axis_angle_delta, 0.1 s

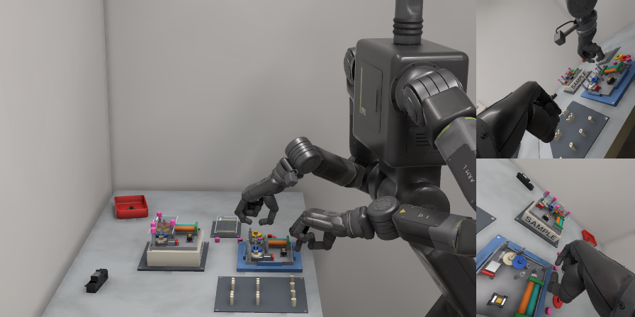R 302 -161 65, 4 -9 -99, 96 -28 6, 6, tips 17 32 106, 18 62 108, 6 43 74, -10 40 66, -22 39 59. L 249 101 106, 52 -25 -82, -64 53 -56, 0, tips 21 -44 80, 17 -48 125, 6 -44 74, -10 -40 66, -22 -39 59. Base. Camera 614 1689 762, -14 -95 -27, -99 14 0

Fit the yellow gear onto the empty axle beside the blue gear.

right position: -0.9 -5.8 -1.1; rotation: 0.30 -0.07 0.95 9.5; gripper: 0.7; thumb: 0.0 0.0 0.0; index: 0.0 0.0 0.0; middle: 0.0 0.0 0.0; ring: 0.0 0.0 0.0; little: 0.1 0.0 0.0
left position: 0.0 -0.1 0.0; rotation: 0.94 -0.03 0.34 0.1; thumb: 0.0 0.0 -0.1; index: 0.0 0.0 0.0; middle: 0.0 0.0 0.0; ring: 0.0 0.0 0.0; little: 0.0 0.0 0.0
base: 0.0 0.0 0.0
